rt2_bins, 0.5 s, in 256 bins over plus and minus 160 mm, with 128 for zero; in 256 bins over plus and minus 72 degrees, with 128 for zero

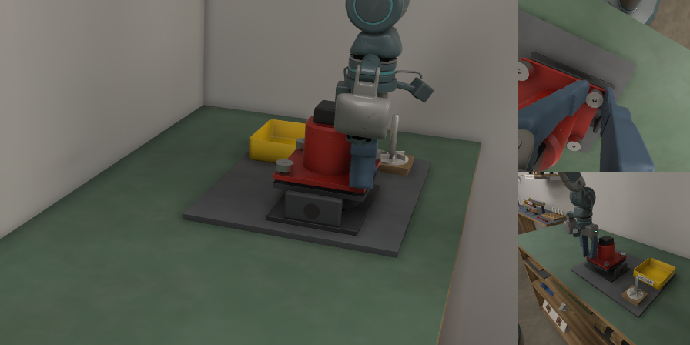R 503 150 87, 0 0 -100, -40 92 0, 25. Camera 40 1086 488, 53 -77 -36, -82 -58 4

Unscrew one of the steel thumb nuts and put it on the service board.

0 135 134 128 128 128 60 142
